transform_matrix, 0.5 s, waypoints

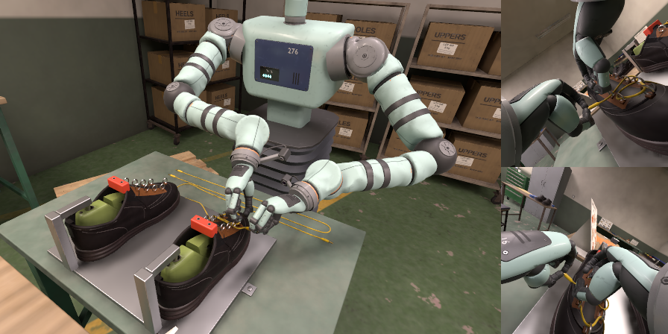R 545 146 110, 29 33 -90, 95 -3 30, 5, tips 15 26 91, 15 52 92, 5 36 62. L 552 179 94, 58 -30 -76, -75 16 -64, 0, tips 15 -32 90, 16 -43 91, 6 -38 53. Base. Camera 927 361 491, -76 -41 -50, -50 86 6
right matrix: -0.073 0.955 0.288 0.545 0.945 -0.026 0.327 0.146 0.320 0.296 -0.900 0.110; gripper: 0.005; thumb: 0.015 0.026 0.091; index: 0.015 0.052 0.092; middle: 0.005 0.036 0.062
left matrix: -0.309 -0.754 0.579 0.552 -0.942 0.159 -0.295 0.179 0.131 -0.637 -0.760 0.094; gripper: 0.000; thumb: 0.015 -0.032 0.090; index: 0.016 -0.043 0.091; middle: 0.006 -0.038 0.053
base: 0.000 0.000 0.000

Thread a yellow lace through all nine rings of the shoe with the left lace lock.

right matrix: -0.076 0.955 0.287 0.544 0.944 -0.025 0.330 0.153 0.322 0.296 -0.899 0.100; thumb: 0.015 0.027 0.090; index: 0.015 0.053 0.092
left matrix: -0.309 -0.755 0.579 0.552 -0.943 0.163 -0.291 0.180 0.125 -0.636 -0.762 0.095; thumb: 0.016 -0.038 0.087; index: 0.017 -0.038 0.088
